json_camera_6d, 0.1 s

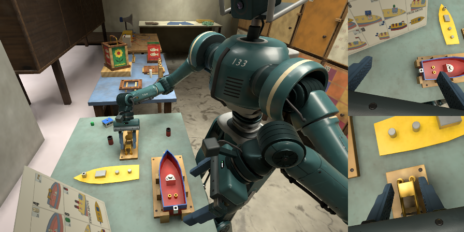R -207 136 871, 5 100 8, -99 6 -12, 43. L 43 169 423, -63 59 51, 18 -53 83, 110. Base. Camera 1441, 2 -84 -54
{"right": {"position": [-0.207, 0.136, 0.871], "rotation": [0.128, 0.072, -0.989, -0.991, 0.055, -0.124], "gripper": 0.043}, "left": {"position": [0.043, 0.169, 0.423], "rotation": [-0.759, -0.610, -0.229, 0.177, -0.531, 0.829], "gripper": 0.110}, "base": [0.000, 0.000, 0.000]}

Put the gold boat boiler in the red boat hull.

{"right": {"position": [-0.207, 0.139, 0.874], "rotation": [0.127, 0.073, -0.989, -0.991, 0.054, -0.124], "gripper": 0.043}, "left": {"position": [0.043, 0.169, 0.423], "rotation": [-0.759, -0.610, -0.229, 0.177, -0.531, 0.829], "gripper": 0.110}, "base": [0.000, 0.000, 0.000]}
